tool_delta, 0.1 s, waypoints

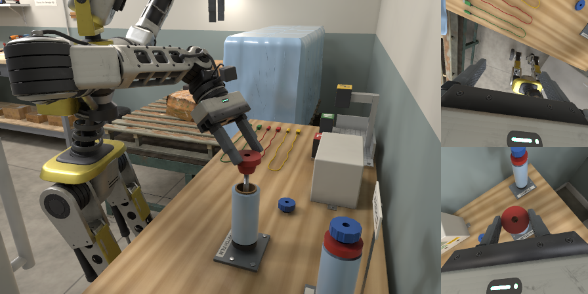R 49 261 591, 51 73 -47, -67 0 -74, 55. L -11 31 1107, 0 100 0, -20 0 -98, 110. Base. Camera 494, 0 39 92, 100 0 0

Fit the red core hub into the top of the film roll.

R489500510500500500484 B500500500
